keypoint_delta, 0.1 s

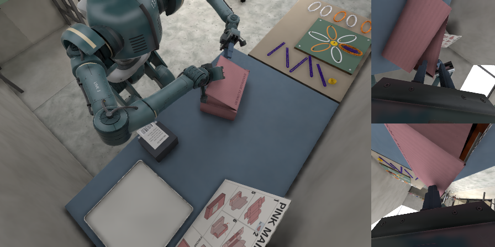R 115 638 536, 50 65 57, -84 51 16, 0. L 170 667 662, -19 14 -97, 32 -93 -20, 30. Base. Camera 782, -3 90 44, 100 4 0

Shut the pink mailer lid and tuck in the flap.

R499504500503499500495503501 L516495525500499499500499499 B500500500
